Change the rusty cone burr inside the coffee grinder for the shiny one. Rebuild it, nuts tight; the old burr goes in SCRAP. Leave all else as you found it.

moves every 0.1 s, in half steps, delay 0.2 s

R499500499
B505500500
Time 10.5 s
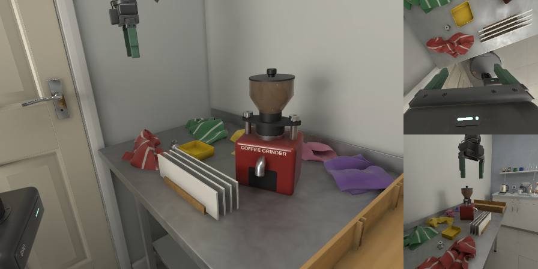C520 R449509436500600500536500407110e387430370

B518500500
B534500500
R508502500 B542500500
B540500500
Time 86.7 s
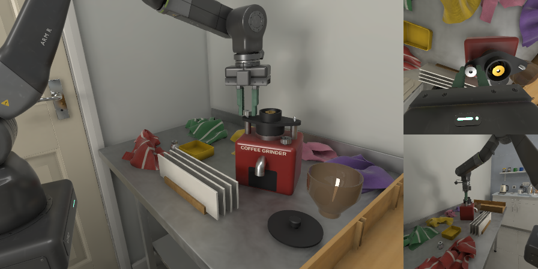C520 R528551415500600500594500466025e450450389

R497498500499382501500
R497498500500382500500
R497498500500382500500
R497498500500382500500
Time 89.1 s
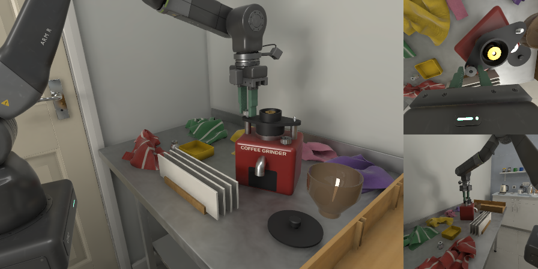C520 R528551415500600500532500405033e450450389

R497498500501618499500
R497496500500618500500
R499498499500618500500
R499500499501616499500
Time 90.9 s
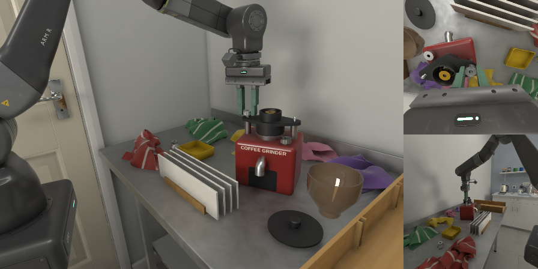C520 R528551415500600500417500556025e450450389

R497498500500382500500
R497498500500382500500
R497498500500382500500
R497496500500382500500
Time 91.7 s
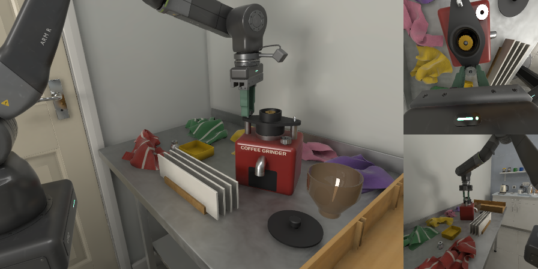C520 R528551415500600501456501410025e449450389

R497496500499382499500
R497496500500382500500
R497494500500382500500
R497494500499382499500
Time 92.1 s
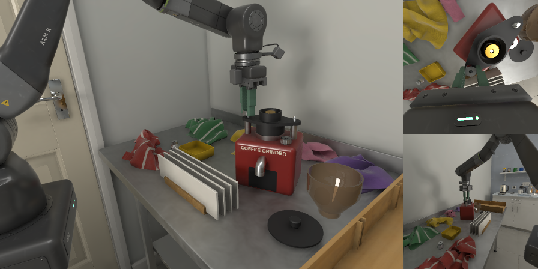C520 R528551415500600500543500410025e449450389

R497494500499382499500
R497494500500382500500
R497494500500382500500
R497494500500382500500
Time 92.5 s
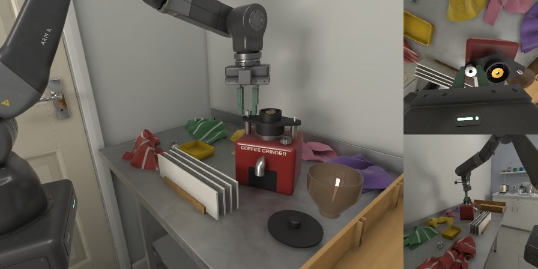C520 R528551415500600500597500477025e449450389

R497496500500382500500
R497498500500382500500
R497498500500382500500
R497498500500382500500
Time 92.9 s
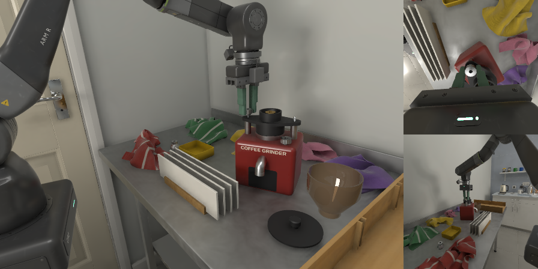C520 R528550415500600500579500562025e449450389

R497498500500392500500
R497498500500432500500
hold
hold
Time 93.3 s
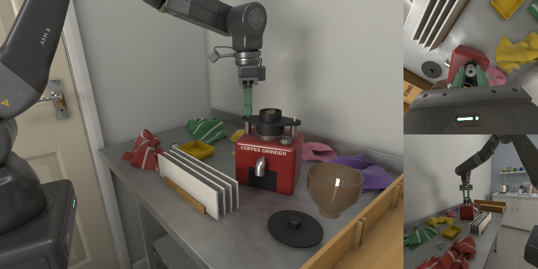C520 R528550415500600499504501600025e449449389

hold
R499478499501504501500
R497462497501514501500
R496466493501544499500
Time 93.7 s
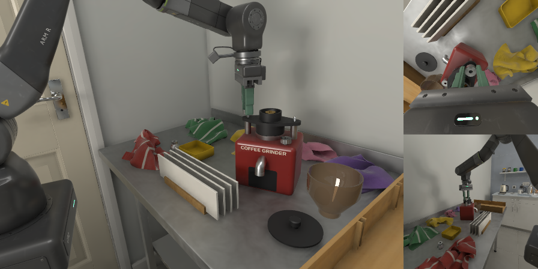C520 R528550415500600499493501600025e449449389

R495482488500572500500
R496488484500592500500
R496490484500604500500
R495492483500608500500
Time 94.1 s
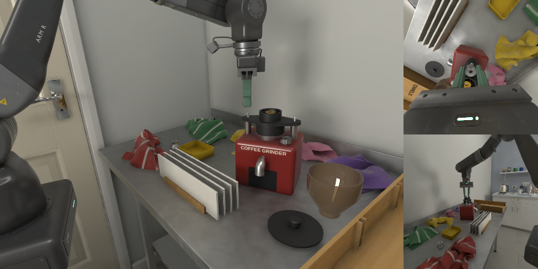C520 R527544414500600500524500597025e447447387

R495492483500608500500
R494490484500608500500
R494490484500608500500
R492490483500608500500
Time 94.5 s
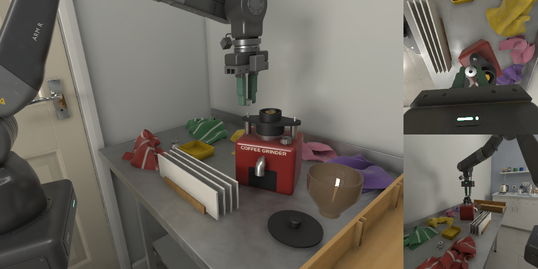C520 R527542410500600500587500550025e446446385

R494492484500608500500
R494500484500606500500
R495516486500600500500
R496548487500574500500
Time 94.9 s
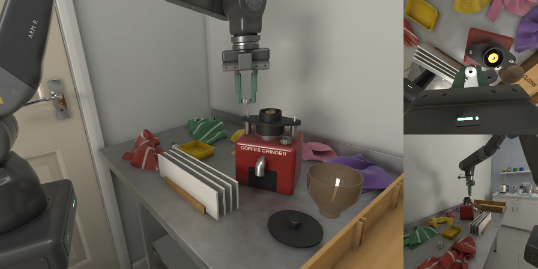C520 R526541407500600500596500470025e444444383

R497580491500546500500
R499590496500522500500
R499580499
R497554500
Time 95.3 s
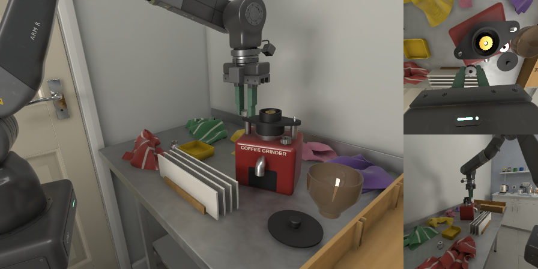C520 R525551405500600500564500423025e447446384

R497528500
R497510500
hold
hold
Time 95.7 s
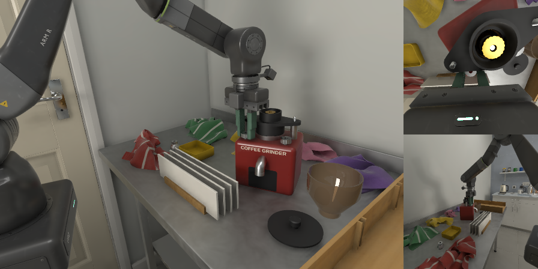C520 R525564405500600500562500422025e452451386

R499498499
hold
hold
hold
R497498500500500500510
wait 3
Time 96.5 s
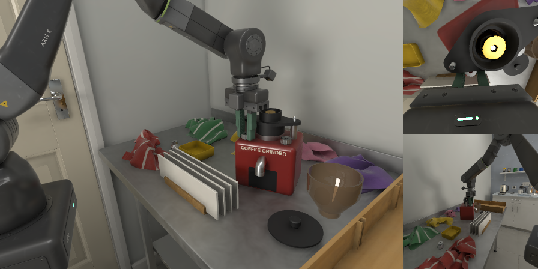C520 R525564405500600500562500422025e452451386

R499492499
R499472499
R499448499
R501422499
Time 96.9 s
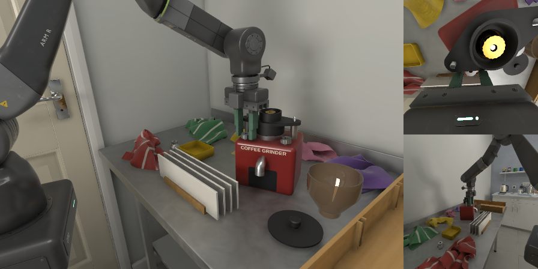C520 R525563405500600500562500422035e452450386

R511414500500492500537
R532424505500476500500
R551448510500464500500
R562474511500456500500
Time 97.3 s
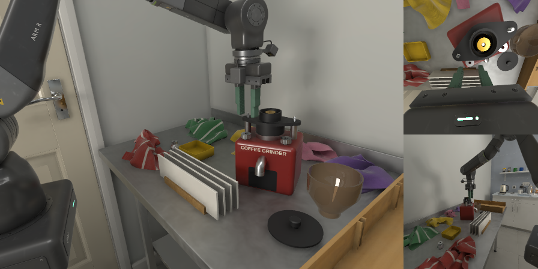C520 R527547405500600500566500425035e447446384

R558496509500458500500
R541512506500472500500
R518518502500486500500
R506510500
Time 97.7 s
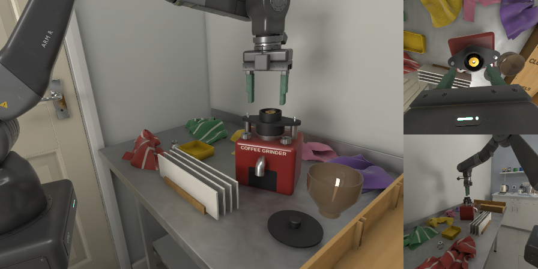C520 R540542407500600500585500448072e454452385

hold
hold
R497514500
R497528500
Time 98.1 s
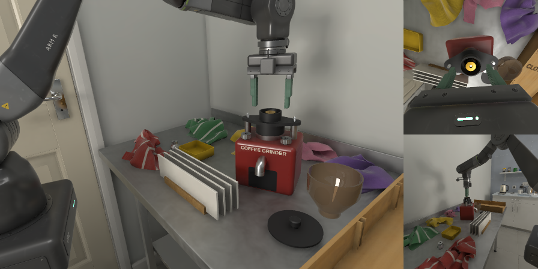C520 R542544407500600500587500451072e457454386

R500534500
R500530500
R499518499
hold
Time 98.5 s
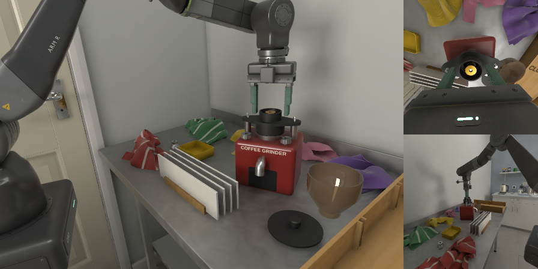C520 R542550408500600500587500451072e458456387

hold
R497498500501500499476
hold
hold
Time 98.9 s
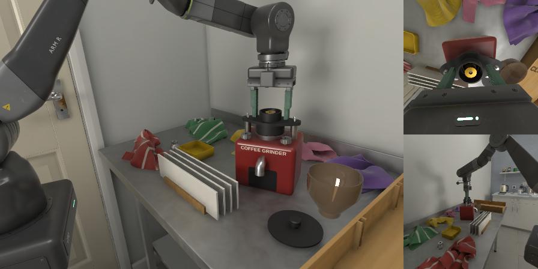C520 R542552408500600500587500451072e459456387

R499498499
hold
hold
hold
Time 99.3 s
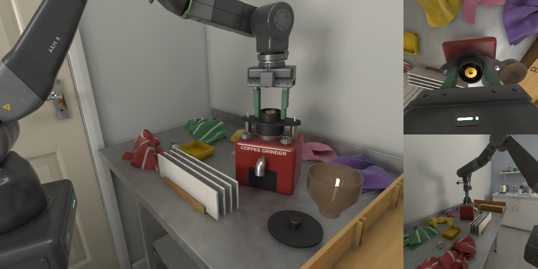C520 R542552408500600500587500451057e459456387

hold
R499478499
R499458499
R497446500
R497444500
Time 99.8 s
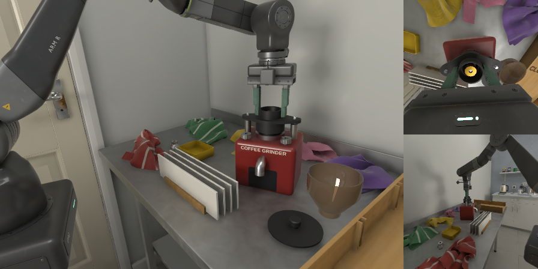C520 R542549408500600500587500451057e458456387

R499440499
R499440496
R491446484
R481456468
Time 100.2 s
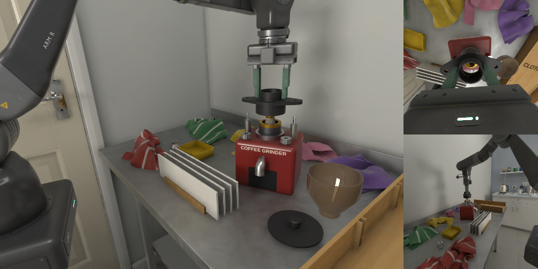C520 R542537407500600500587500451057e455453385

R470492444
R463528425
R459548415
R458554416
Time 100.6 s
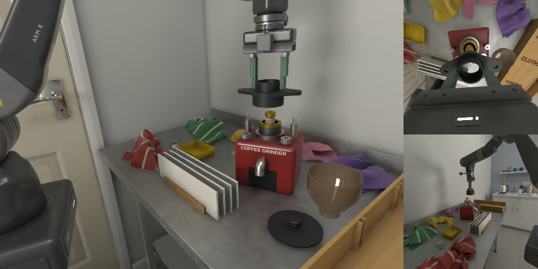C520 R537532398500600500587500451057e450448381

R455556416
R456556415
R456554415499498501500
R458554416
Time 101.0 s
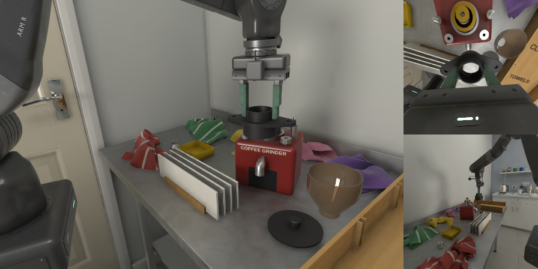C520 R528545380500600501587500451057e446443373

R458554416
R458556416
R459558418
R460564422
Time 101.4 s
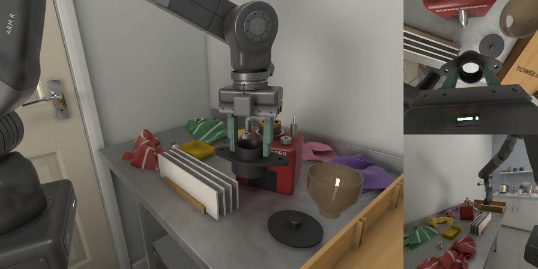C520 R519557361500600500588500452057e446442366

R466576436
R474588451
R484588471
R492580488
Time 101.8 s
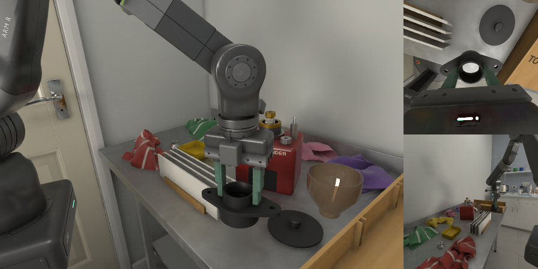C520 R511574346500600500588500452057e451444359

R496556498
R497530500
R497510500
hold
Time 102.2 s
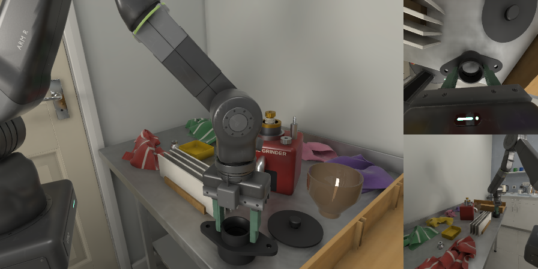C520 R510589343500600500588500452057e461452358

hold
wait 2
R500496503
hold
hold
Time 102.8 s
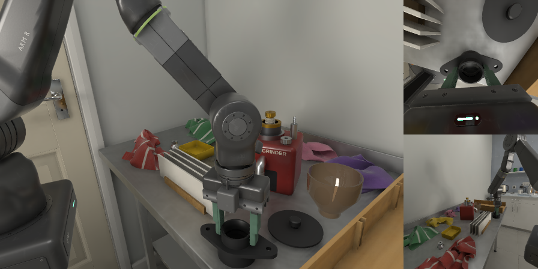C520 R510590343500600500588500452057e463453358

hold
R499500501500500500515
hold
R497498500
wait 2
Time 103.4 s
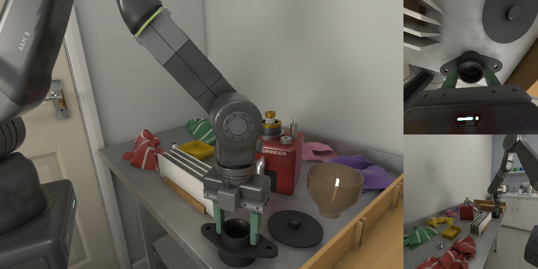C520 R510590343500600500588500452057e463453358

hold
R499484501
R499460501
R502438511
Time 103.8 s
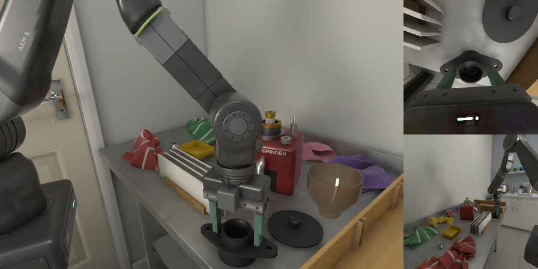C520 R510590343500600500588500452072e463453358

R513422529500500497497
R524422552
R531434572500500500500
R538444582
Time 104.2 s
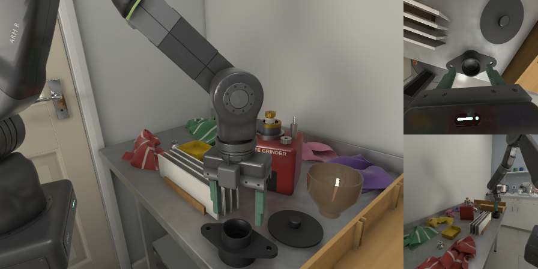C520 R512578346501600500588500452072e455447359

R539448584
R538446585
R538446585
R539446584
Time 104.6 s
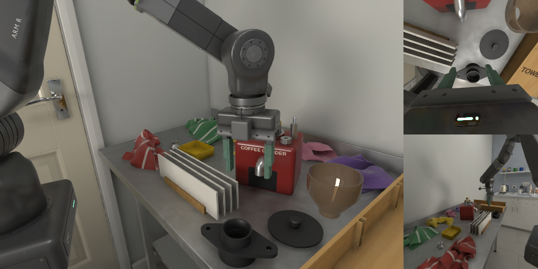C520 R520565363500600500588500452069e450445367

R539448584
R539448584
R539448584
R538450582
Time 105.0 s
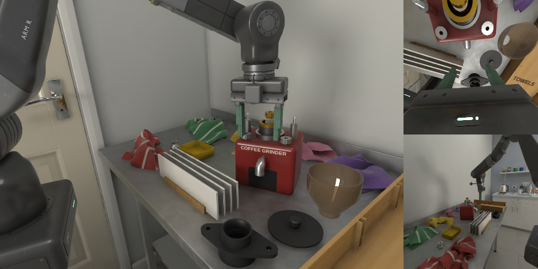C520 R529553381500600500588500452069e450446374

R538458582
R533482571
R522518550
R513542529
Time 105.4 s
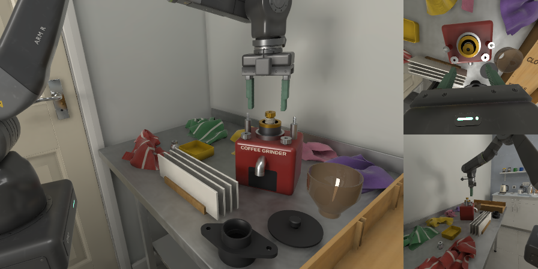C520 R538542400500600500588500452069e453450382

R504548513
R499538501
hold
R499502499
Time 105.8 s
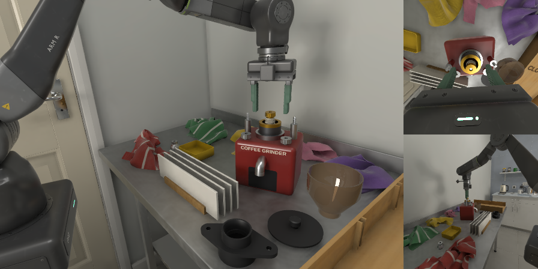C520 R542550408500600500588500452069e458455387

hold
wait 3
R497498497
hold
hold
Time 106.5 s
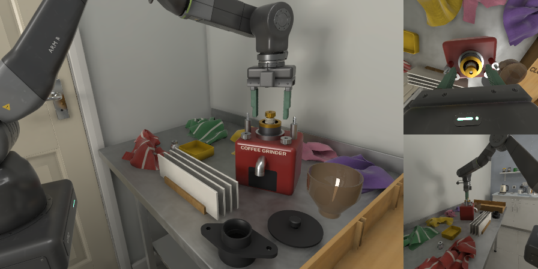C520 R542552408500600500588500452069e459456387

hold
R499516499
R499534499
R499542499
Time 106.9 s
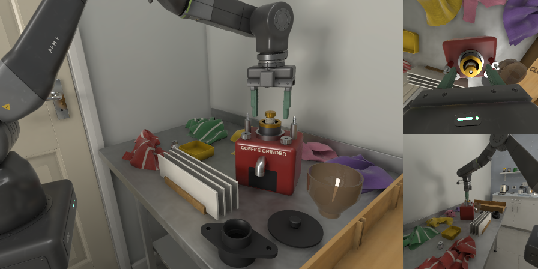C520 R542552407501600500588500452069e459456387

R499536499
R499522499
hold
hold
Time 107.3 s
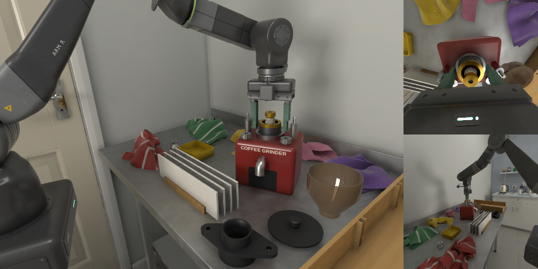C520 R542561407500600500588500452069e461459388

R497496500500500500479
hold
hold
hold
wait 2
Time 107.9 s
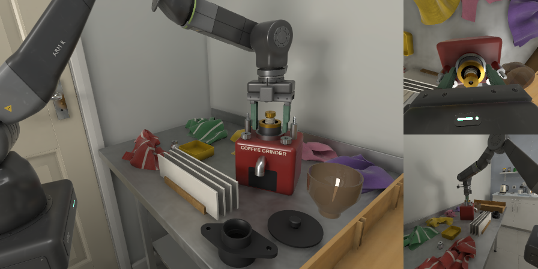C520 R542561407500600500588500452069e461459388

hold
hold
R499480499
R499460499
R499446499
